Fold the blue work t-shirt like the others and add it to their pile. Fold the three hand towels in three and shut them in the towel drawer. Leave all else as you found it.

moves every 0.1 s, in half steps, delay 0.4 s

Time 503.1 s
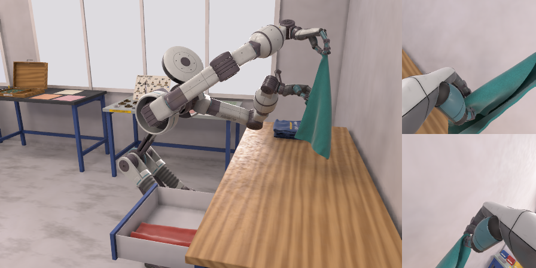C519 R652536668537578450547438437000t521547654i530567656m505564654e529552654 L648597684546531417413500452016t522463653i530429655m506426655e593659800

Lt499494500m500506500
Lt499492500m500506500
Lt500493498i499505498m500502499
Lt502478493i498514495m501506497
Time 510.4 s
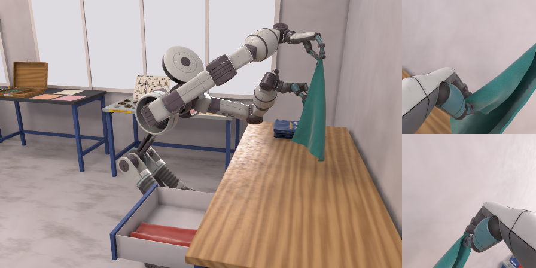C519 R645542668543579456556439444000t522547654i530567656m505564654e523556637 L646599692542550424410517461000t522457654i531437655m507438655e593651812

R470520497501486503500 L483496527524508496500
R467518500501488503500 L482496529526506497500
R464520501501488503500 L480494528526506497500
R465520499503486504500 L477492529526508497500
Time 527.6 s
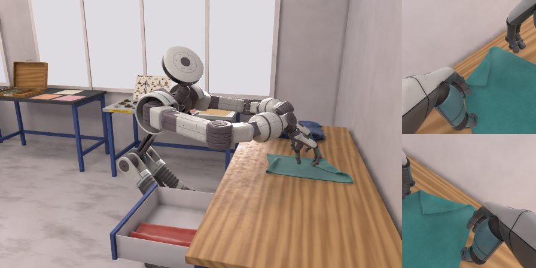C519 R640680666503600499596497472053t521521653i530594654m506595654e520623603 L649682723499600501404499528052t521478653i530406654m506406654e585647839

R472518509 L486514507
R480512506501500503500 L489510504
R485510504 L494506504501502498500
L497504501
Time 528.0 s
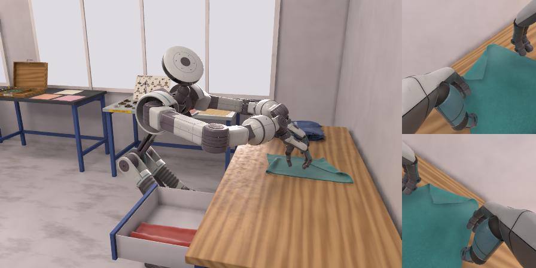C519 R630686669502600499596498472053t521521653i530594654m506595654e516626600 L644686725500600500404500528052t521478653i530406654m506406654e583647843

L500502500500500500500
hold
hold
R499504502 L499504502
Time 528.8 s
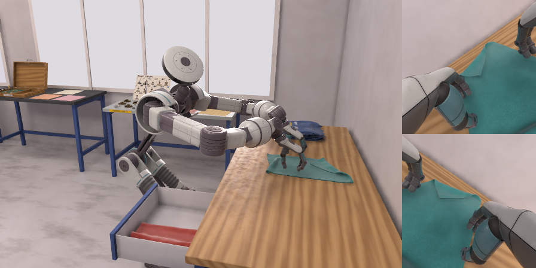C519 R625688671501600500596499472053t521521653i530594654m506595654e515627599 L642689726500600500404500529052t521478653i530406654m506406654e582648844

R500512504500502500500 L498512504500502500500
R499510502 L499510502
R499508502 L499508502
hold
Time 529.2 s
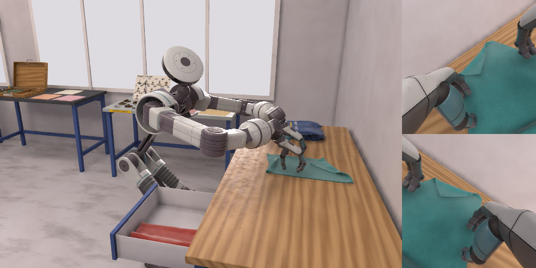C519 R625691672501600500596499471053t521521653i530594654m506595654e516628600 L642691727501600500404501529052t521478653i530406654m506406654e581649846

hold
hold
hold
hold
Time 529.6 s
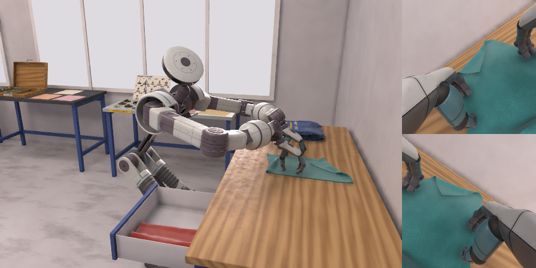C519 R625693672501600500595499470053t521521653i530594654m506595654e516629600 L642693727501600500405501530052t521478653i530406654m506406654e580650846

R500502500 L500502500
R500504500 L500504500
R500506500 L500508500
R500508500 L500508500
R500508500 L500508500
R500508500 L500508500
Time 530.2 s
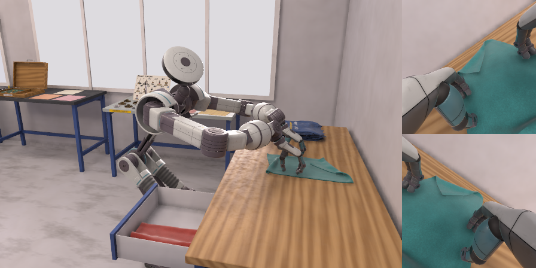C519 R625694673501600500595499470053t521521653i530594654m506595654e516629600 L642694728501600500405501530052t521478653i530406654m506406654e580650846

R500508500 L500508500
R500508500 L500508500
R500508500 L500510500t500500501
hold
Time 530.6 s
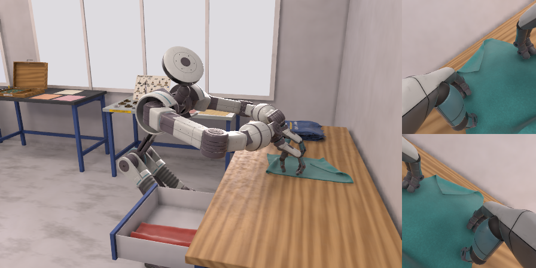C519 R625695672501600500595499470053t521521653i530594654m506594654e516630600 L642695727501600500405501530052t521478653i530406654m506406654e580651846

R500510500
hold
Ri500501501
Rt500501501m500500501 Li501500501
hold
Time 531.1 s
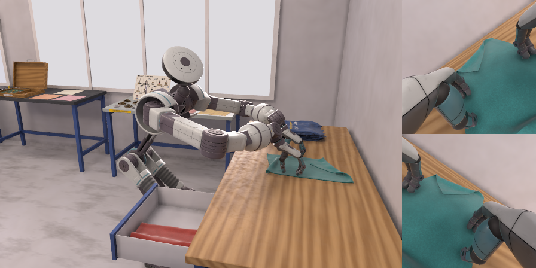C519 R625696673501600500595499470052t521521653i530594654m506594654e516631600 L642696727501600500405501530051t521478653i529406654m506406654e580651846

Lt501501500
hold
Lt501502500m499500500
Ri500501500
Li500499499
Rt500500499m500499500
hold
Ri500501499
Rt500505500i500496500m500496500 L502508501t500497500i500503500m500503500
Ri500495500m500494500 Lt500495500i500504500m500505500
hold
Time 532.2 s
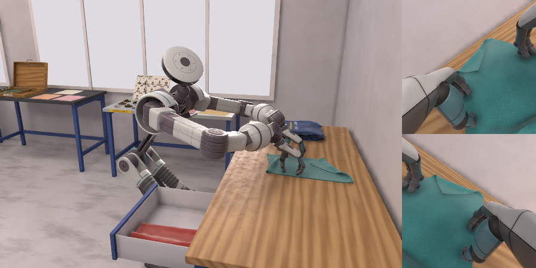C519 R625695673501600500595499470052t521522653i530594655m506594655e516631600 L642696727501600500405501530052t521478653i530406654m505406654e580651846

R500508500t500504500i500494500m500495500 Lt500495500i500504500m500504500
Rt500504500i500495500m500495500 Lt500495500i500504500m500504500
R500510500t500504500i500494500m500495500 Lm500504501
Rt500505500i500494500m500495500 Lt501495500i500504501m500504501
Ri500494500m500495500 Lt501495500m500505500
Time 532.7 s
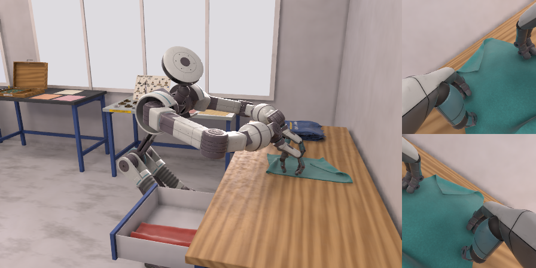C519 R625696673501600500595499470044t521525653i530590655m506589655e516631600 L642696727501600500405501530045t521475653i530409654m505410654e580651846

Rt501505500i500494500m500495500 Lt501494500i500505500m500506500
Rt501505500i500494500m500495500 Lt500494500i500507500m500506500
R500508500t500506500i500493500m500495500 Lt500494500i500507500m500506500
Rt500506500i500493500m500495500 Lt500494500i500506500m500506500
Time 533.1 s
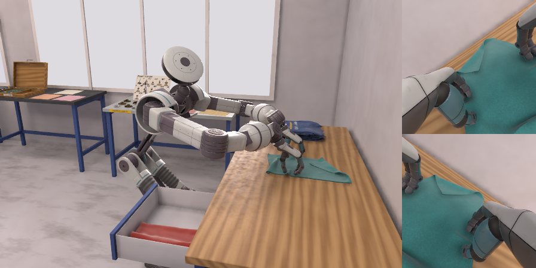C519 R625695673501600500595499470034t521529653i530583655m506583655e516631600 L642695727501600500405501530037t521472654i530413655m505414655e580651846

Rt500506500i500493500m500495500 Lt500494500i500507500m500506500
Rt500506500i500492499m500495500 Lt500493500i500507500m500506500
R498510499t500506500i500492499m500495500 L502508501t500493499i500507499m500506499
Rt500507500i500492500m500495500 Lt501493499i500507499m500506499
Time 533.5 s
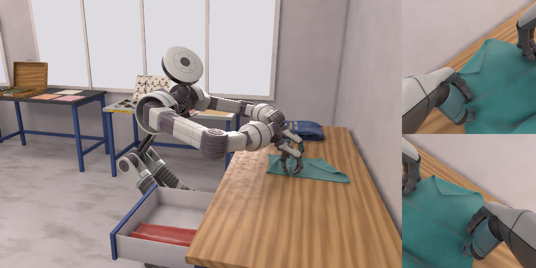C519 R625695673501600500595499470024t521533654i530577655m506578655e516631600 L642695727501600499405501530026t521467654i530420655m506421655e580651846

Rt500508499i500493499m500495499 Lt501493499i500507499m500505500
R501510498t500504499i500498499m500494500 Lt500497500i500506500m500504501
Rm500495500 Lt500499500i500501500m500505500
R500508500m500495500 Lm500506499
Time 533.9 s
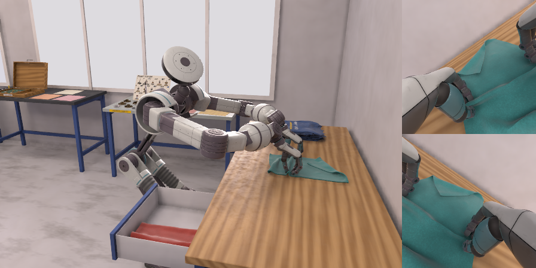C519 R625695673501600500595499470011t521539654i530569655m506571655e516631600 L642695727501600499405501530011t521460654i530428655m506429654e580651846

R500508500t500508498i500495499m500498499 L500510500i500500499m500507499
Rt502521493i499487495m500495497 Lt502484495i500511496m501505497
Rt504533487i499479490m501491494 Lt503471490i499519493m501508495
Rt504537485i499477489m501489494 L500508500t505462484i499524489m501511493
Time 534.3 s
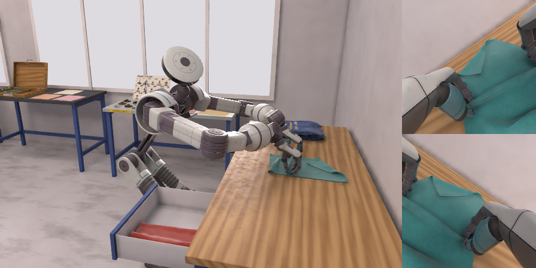C519 R625695673501600500595499470004t521541654i530566655m506565655e516631600 L642695727501600499405501530007t521460654i530431656m505433655e580651846

R501510498
hold
Ri499476489m501489495
Lt505464485i500522490
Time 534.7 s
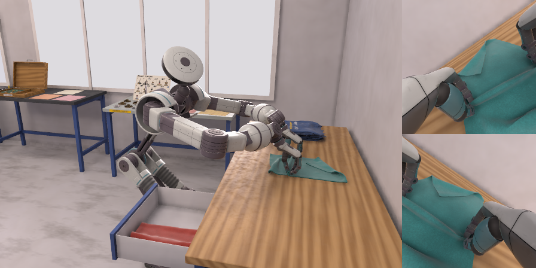C519 R625695673501600500595499470000t521544653i529564654m506563654e516631600 L642695727501600499405501530000t521457653i529435654m506437653e580651846

R500508500t504536484 L502508501
Ri499476489m501489494
L504510502i501523490m502509496
hold
R501510498t505537484i499475488m502489494
L502508501t504463484
hold
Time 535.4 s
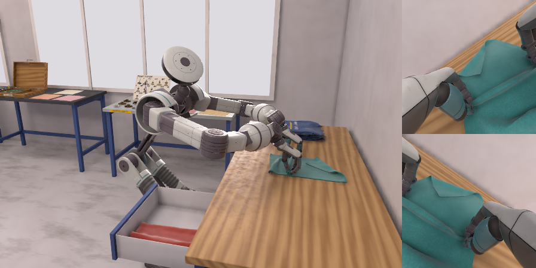C519 R625695673501600500595499470000t521544653i529563655m505563654e516631600 L641695727501600499405501530000t520456653i527435654m505438653e580651846

hold
hold
hold
R500508500
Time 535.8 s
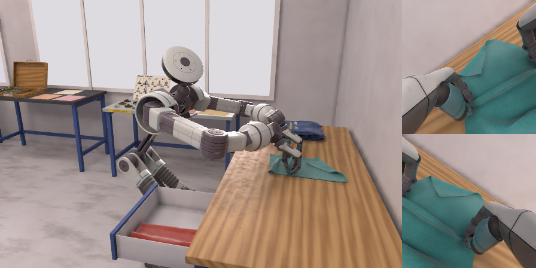C519 R625695672501600500595499470000t522544654i530563655m507563654e516631600 L642695727501600499405501530000t522457653i531436654m507439653e580651846

hold
hold
hold
R500510500
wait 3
R503502499 L504502500
R505492498 L508492497
R511480496 L512480497
R513468495 L515466496
R515456496498498499500e504476502 L515456496
R518450495499498497500e504472502 L518450495499498497500
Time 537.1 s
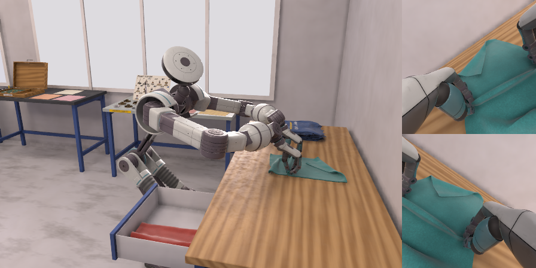C519 R625695672501600500595499470000t522544654i531563655m507562654e516630600 L642695727501600500405501530000t522457654i531436654m507439653e580651846

R523446493499500497500e504470502 L521448492500498496500
R524448491497500496500e508474506 L524450491500500496500
R526448492498500495500e506474505 L526448492498500495500
R526450492498498495500e506476505 L523448493498500495500
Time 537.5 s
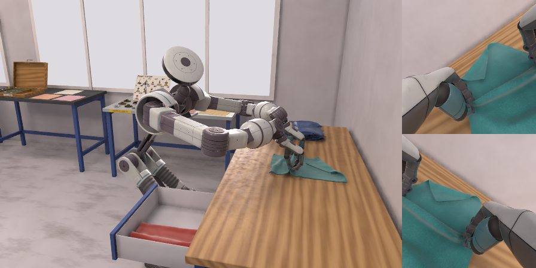C519 R628689672501600499596499470000t522544654i531563655m507562654e517628601 L645689726501600499405501530000t522457654i531436654m507439653e582649844

R524446491498498495500e505476504 L520446494498500495500
R519446493500500496500e505478504 L518448495500498496500
R511448496500500496500e498478499 L511446496500498496500
R505448498498500495500e498478499 L502448496498500495500
